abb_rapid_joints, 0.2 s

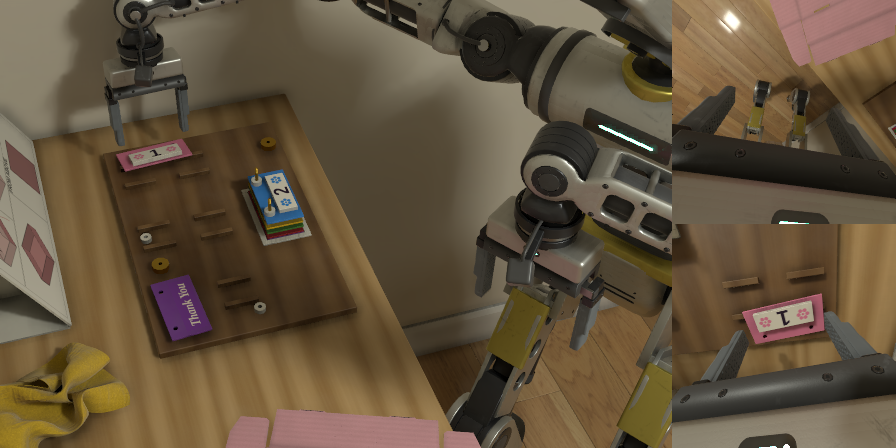R joints 31 95 -47 55 -68 80 -104, 285 -686 71, 10 13 -99, 89 -45 3, 92. L joints 112 22 -85 95 -68 101 -105, 401 49 268, 0 0 -100, 0 -100 0, 110. Torso joints 352. Base. Camera 1176 400 1159, -57 -46 -68, -63 77 1
T_ROB_R: MoveAbsJ [31.2,95.0,-46.6,55.3,-68.0,80.5,-103.8], vmax, fine, tool0;
T_ROB_R: g_MoveTo 91.7;
T_ROB_L: MoveAbsJ [112.0,22.3,-84.9,94.6,-68.3,101.2,-104.5], vmax, fine, tool0;
T_ROB_L: g_MoveTo 110.0;
Set_torso [352.1];
Set_base [0.0,0.0,0.0];

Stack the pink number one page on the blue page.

T_ROB_R: MoveAbsJ [31.2,93.3,-46.0,53.4,-68.5,81.4,-104.9], vmax, fine, tool0;
